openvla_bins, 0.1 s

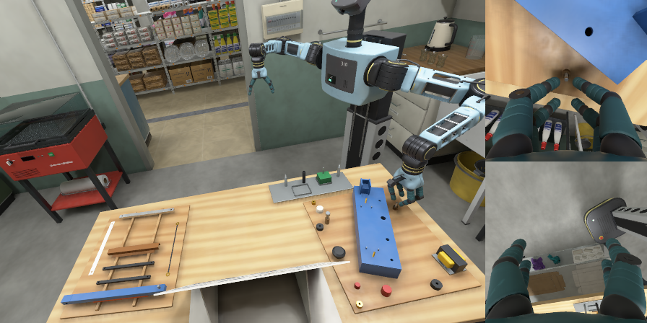R 107 -405 1404, 15 79 60, 98 -4 -18, 112, tips 19 -66 131, 19 66 131, -19 66 131, -19 -66 131. L 577 133 888, 15 79 60, -35 -52 78, 17, tips 19 17 131, 19 -16 131, -19 -17 131, -19 16 131. Base. Camera 770, -14 -79 -60

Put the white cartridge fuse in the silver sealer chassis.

128 128 128 128 128 128 255 128 128 128 128 128 128 128 128 128 128 128 128 128 129 129 128 128 128 38 128 128 128 128 128 128 128 128 128 128 128 128 128 128 128
